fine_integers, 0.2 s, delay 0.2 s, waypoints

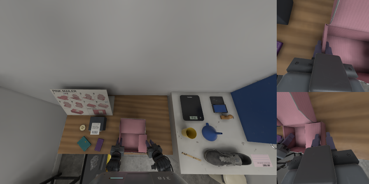R 133 -81 887, 49 29 -82, 11 -96 -27, 24. L 145 151 834, 69 -2 -72, -5 -100 -3, 13. Base. Head 0 69. Camera 216 0 1748, 36 0 -93, 0 -100 0
13267,-8126,88730,-27433,-514,-7484,2393,14477,15088,83360,-29085,924,-11673,1331,0,0,0,-12,12000

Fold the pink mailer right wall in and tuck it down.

13069,-7947,88328,-27534,-619,-7755,2349,14467,15457,82374,-28905,1073,-11496,6,3,0,2,4,12000
